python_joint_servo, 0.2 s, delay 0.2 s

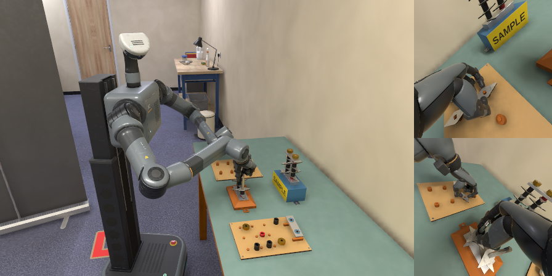R joints 34 52 -42 112 70 -61 9, 537 -94 102, -20 13 -97, 69 72 -5, 4, tips 15 32 123, 25 60 125, 6 45 64, -14 42 56. L joints 34 47 -63 109 16 -68 80, 559 111 20, 0 -6 -100, -100 -10 1, 11, tips 17 -26 108, 25 -64 109, 6 -44 72, -13 -40 64. Torso joints 667. Base. Camera 478 -1142 754, -8 91 -40, 100 9 0
right.servo_j([0.598, 0.915, -0.728, 1.949, 1.228, -1.069, 0.165])
right.gripper.move(0.004)
right.move_thumb(0.015, 0.032, 0.123)
right.move_index(0.025, 0.060, 0.125)
right.move_middle(0.006, 0.045, 0.064)
right.move_ring(-0.014, 0.042, 0.056)
left.servo_j([0.591, 0.827, -1.103, 1.901, 0.272, -1.191, 1.399])
left.gripper.move(0.011)
left.move_thumb(0.017, -0.026, 0.108)
left.move_index(0.025, -0.064, 0.109)
left.move_middle(0.006, -0.044, 0.072)
left.move_ring(-0.013, -0.040, 0.064)
torso.move(0.667)
base.move(0.000, 0.000, 0.000)

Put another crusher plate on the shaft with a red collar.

right.servo_j([0.599, 0.915, -0.729, 1.949, 1.226, -1.070, 0.167])
right.gripper.move(0.000)
right.move_thumb(0.020, 0.046, 0.119)
right.move_index(0.024, 0.044, 0.119)
right.move_ring(-0.013, 0.042, 0.056)
left.servo_j([0.614, 0.850, -1.098, 1.937, 0.303, -1.216, 1.401])
left.gripper.move(0.000)
left.move_thumb(0.017, -0.033, 0.105)
left.move_index(0.024, -0.056, 0.106)
left.move_middle(0.006, -0.044, 0.067)
left.move_ring(-0.013, -0.040, 0.061)
